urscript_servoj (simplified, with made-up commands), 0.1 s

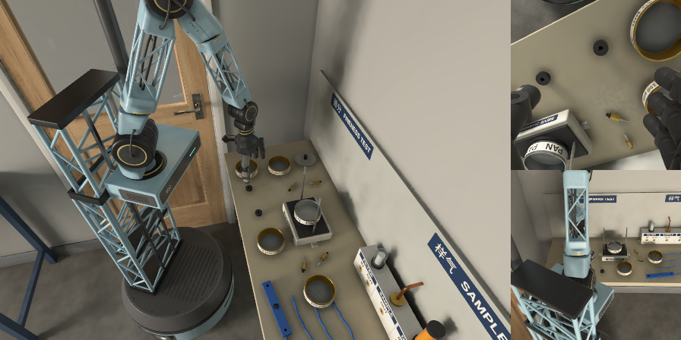R joints -21 19 16 144 -28 16 -29, 391 224 169, 8 1 -100, -4 100 1, 123, tips 0 -75 176, 30 71 178, 0 71 178, -30 71 178. Torso joints 569. Base. Camera 689 -664 1093, -21 67 -71, 96 28 -2
servoj([-0.3681, 0.3284, 0.2764, 2.5114, -0.4973, 0.2719, -0.5019])
rq_move(50)
set_thumb([0.000, -0.075, 0.176])
set_index([0.030, 0.071, 0.178])
set_middle([0.000, 0.071, 0.178])
set_ring([-0.030, 0.071, 0.178])
set_torso([0.569])
set_base([0.000, 0.000, 0.0000])

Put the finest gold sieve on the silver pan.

servoj([-0.4885, 0.3713, 0.2544, 2.4788, -0.4550, 0.2929, -0.2626])
rq_move(60)
set_thumb([0.000, -0.073, 0.176])
set_index([0.030, 0.070, 0.178])
set_middle([0.000, 0.070, 0.178])
set_ring([-0.030, 0.070, 0.178])
set_base([0.000, 0.000, 0.0002])
